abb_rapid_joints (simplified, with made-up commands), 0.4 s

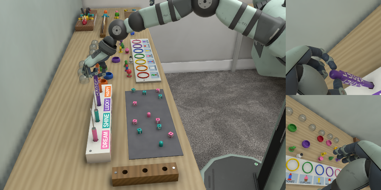R joints 156 30 36 97 58 -17 -18, 546 -266 330, 0 0 -100, 97 -26 0, 81, tips 13 -10 103, 18 89 104, 3 90 105, -11 90 102. L joints 118 -10 -6 55 14 -32 28, 710 207 164, 0 0 -100, -87 -50 0, 9, tips 12 -24 90, 18 -54 92, 5 -37 60, -9 -34 53. Torso joints 701. Base. Camera 361 940 600, 19 -82 -54, -98 -22 -1
T_ROB_R: MoveAbsJ [156.4,29.6,35.9,97.0,57.8,-17.1,-18.1], v10, fine, tool0;
T_ROB_R: g_MoveTo 80.6;
T_ROB_R: Set_thumb [12.5,-10.3,103.3];
T_ROB_R: Set_index [17.8,89.0,104.3];
T_ROB_R: Set_middle [3.3,89.6,105.3];
T_ROB_R: Set_ring [-10.6,89.9,102.2];
T_ROB_L: MoveAbsJ [118.3,-10.3,-6.2,55.1,14.1,-32.3,28.0], v10, fine, tool0;
T_ROB_L: g_MoveTo 9.1;
T_ROB_L: Set_thumb [12.3,-24.2,90.2];
T_ROB_L: Set_index [18.3,-54.4,91.8];
T_ROB_L: Set_middle [5.4,-37.3,59.9];
T_ROB_L: Set_ring [-8.6,-34.1,53.5];
Set_torso [700.9];
Set_base [0.0,0.0,0.0];

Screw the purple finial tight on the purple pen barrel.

T_ROB_L: g_MoveTo 0.0;
T_ROB_L: Set_thumb [15.9,-32.3,88.1];
T_ROB_L: Set_index [15.9,-44.3,89.6];
T_ROB_L: Set_middle [5.3,-37.3,60.0];
T_ROB_L: Set_ring [-8.6,-34.1,53.2];
Set_base [0.1,-0.1,0.0];
